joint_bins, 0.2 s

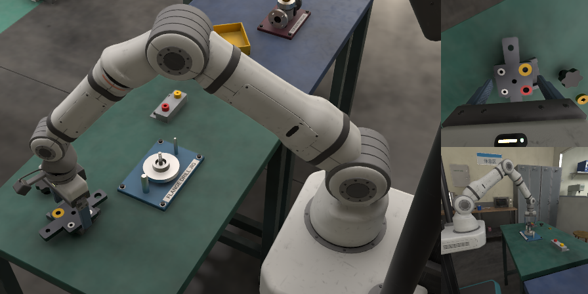R joints -18 47 92 0 40 -54, 619 182 39, 0 0 -100, 95 -31 0, 93. Torso joints 524. Base. Camera -49 779 1099, 31 -62 -72, -90 -44 0

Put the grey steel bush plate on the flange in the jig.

127 130 128 127 125 129 216 128 128 128 128
